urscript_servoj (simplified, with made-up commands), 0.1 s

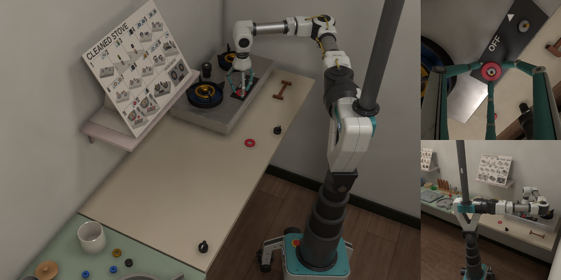R joints 83 94 -82 101 -90 90 30, 381 -513 86, -2 0 -100, -93 38 1, 54, tips 0 -33 199, 30 17 200, -29 17 200. Torso joints 372. Base. Camera 458 1172 1434, 3 -71 -70, -100 -4 0
servoj([1.4418, 1.6352, -1.4314, 1.7693, -1.5689, 1.5666, 0.5215])
rq_move(176)
set_thumb([0.000, -0.033, 0.199])
set_index([0.030, 0.017, 0.200])
set_middle([-0.029, 0.017, 0.200])
set_torso([0.372])
set_base([0.000, 0.000, 0.0000])

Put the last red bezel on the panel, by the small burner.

servoj([1.4444, 1.6340, -1.4279, 1.7676, -1.5678, 1.5726, 0.5209])
rq_move(171)
set_thumb([0.000, -0.034, 0.199])
set_index([0.031, 0.018, 0.200])
set_middle([-0.031, 0.017, 0.200])
set_base([0.000, 0.000, -0.0001])
